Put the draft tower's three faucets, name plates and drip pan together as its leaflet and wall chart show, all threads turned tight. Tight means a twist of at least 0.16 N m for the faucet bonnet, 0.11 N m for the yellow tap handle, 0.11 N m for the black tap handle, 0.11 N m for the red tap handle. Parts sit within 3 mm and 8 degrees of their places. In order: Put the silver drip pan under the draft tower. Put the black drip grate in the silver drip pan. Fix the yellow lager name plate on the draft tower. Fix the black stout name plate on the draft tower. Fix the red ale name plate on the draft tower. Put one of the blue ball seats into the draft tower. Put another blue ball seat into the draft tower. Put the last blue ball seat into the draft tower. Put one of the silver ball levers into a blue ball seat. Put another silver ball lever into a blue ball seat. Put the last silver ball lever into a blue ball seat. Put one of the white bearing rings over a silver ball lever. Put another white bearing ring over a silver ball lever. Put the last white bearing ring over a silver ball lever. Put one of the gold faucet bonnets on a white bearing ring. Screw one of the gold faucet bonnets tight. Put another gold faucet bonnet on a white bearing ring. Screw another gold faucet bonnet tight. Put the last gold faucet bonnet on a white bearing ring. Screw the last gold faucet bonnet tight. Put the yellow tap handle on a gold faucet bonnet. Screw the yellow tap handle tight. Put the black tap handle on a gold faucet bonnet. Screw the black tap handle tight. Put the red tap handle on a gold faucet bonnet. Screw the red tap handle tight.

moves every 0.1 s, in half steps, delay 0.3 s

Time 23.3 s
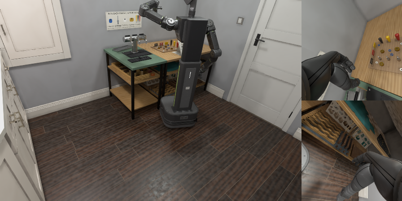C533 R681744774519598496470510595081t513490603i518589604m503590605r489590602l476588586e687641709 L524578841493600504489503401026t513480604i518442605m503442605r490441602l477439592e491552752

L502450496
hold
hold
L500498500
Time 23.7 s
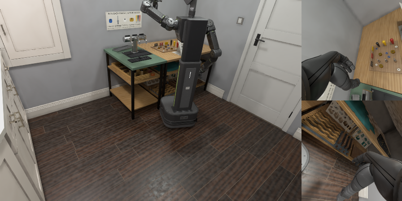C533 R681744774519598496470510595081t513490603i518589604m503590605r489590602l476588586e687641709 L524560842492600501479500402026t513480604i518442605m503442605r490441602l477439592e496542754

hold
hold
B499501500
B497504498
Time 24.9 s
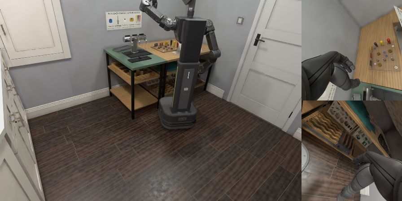C533 R677744765519598496472510596081t513490603i518589604m503590605r489590602l476588586e681641699 L522558836492600501476499403026t513480604i518442605m503442605r490441602l477439592e492541749

B465539480
B463542479
B461544478
B459547476
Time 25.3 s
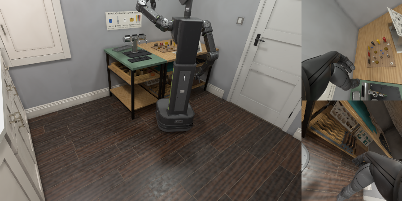C533 R667744748519598495477510597081t513490603i518589604m503590605r489590602l476588586e669641682 L516558827492600502471499404026t513480604i518442605m503442605r490441602l477439592e482541741

B457549475
B455551474
B454553473
B453554472
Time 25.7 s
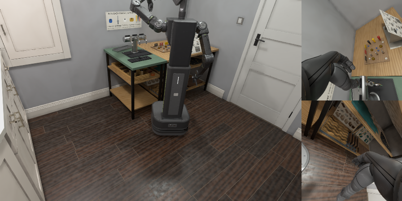C533 R653744724519598493484510598081t513490603i518589604m503590605r489590602l476588586e650641658 L507558813492600502465499406026t513480604i518442605m503442605r490441602l477439592e468541730

B452555472
B451556472
B451557472
B451556472
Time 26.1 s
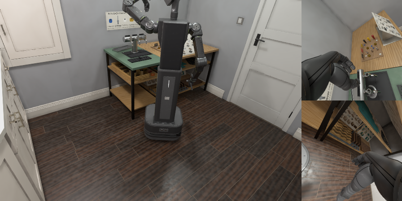C533 R634744698518598492492510599081t513490603i518589604m503590605r489590602l476588586e625641633 L496558798492600503457499410026t513480604i518442605m503442605r490441602l477439592e450541719

B451556471
B452556472
B453555472
B454553473
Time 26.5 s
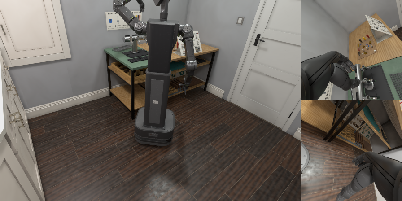C533 R611744672517598490500510600081t513490603i518589604m503590605r489590602l476588586e597641607 L482558783493600504450499413026t513480604i518442605m503442605r490441602l477439592e429541708

B455551474
B456549475
B458547476
B461545477
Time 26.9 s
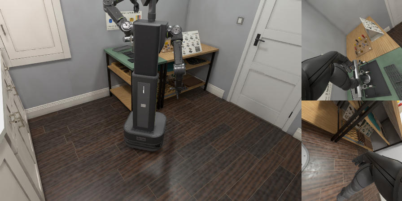C533 R584744645516598489509510599081t513490603i518589604m503590605r489590602l476588586e561641580 L466558769493600504442499419026t513480604i518442605m503442605r490441602l477439592e404541698

B463542479
B466539480
L503500499 B468536482
B471532483
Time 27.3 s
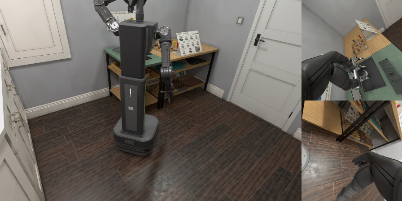C533 R564744629516598488516510598081t513490603i518589604m503590605r489590602l476588586e540641567 L454558759493600505437500422026t513480604i518442605m503442605r490441602l477439592e391541693

B474528485
B478525487
B482521490
B485517492
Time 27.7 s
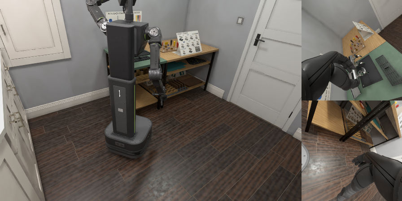C533 R546744615515598487521510597081t513490603i518589604m503590605r489590602l476588586e519641555 L443559752494600505433500426026t513480604i518442605m503442605r490441602l477439592e376542690

B488513493
B492509495
hold
B500503498
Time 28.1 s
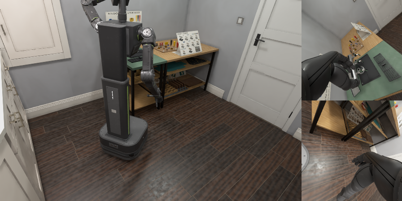C533 R534744608515598486524510596081t513490603i518589604m503590605r489590602l476588586e506641549 L436559748494600505430500428026t513480604i518442605m503442605r490441602l477439592e367542688

B502507495
B504515491
B506522486
B508530481
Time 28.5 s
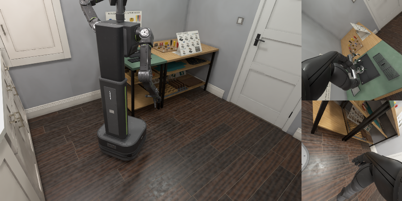C533 R532744606514598486525510596081t513490603i518589604m503590605r489590602l476588586e502641547 L435558747494600505430500429026t513480604i518442605m503442605r490441602l477439592e365542688

B509537477
B511543474
B513548470
B515553466
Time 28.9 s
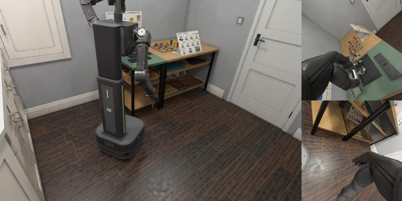C533 R525744608514598486529510595081t513490603i518589604m503590605r489590602l476588586e492641551 L434558753494600506427499432026t513480604i518442605m503442605r490441602l477439592e361542697

B517557464
B518561462
B518564460
B518565458
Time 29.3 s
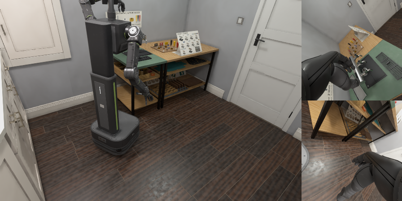C533 R506744615512598485539510592081t513490603i518589604m503590605r489590602l476588586e465641563 L431558768495600506420499440026t513480604i518442605m503442605r490441602l477439592e352542723

B519566458
B519566458
B519566459
B519564460
